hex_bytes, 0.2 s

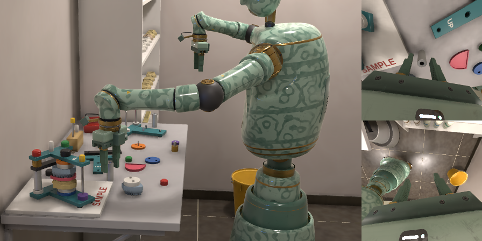R 94 439 2420, 0 100 -1, -26 1 96, 60. L -197 589 1525, 0 100 0, 54 0 84, 43. Base. Camera 1486, 1 28 96, 100 -3 0

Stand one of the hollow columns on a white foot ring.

80080080080080080074C8057FE7FD7FE7FE7E5FA1800800800
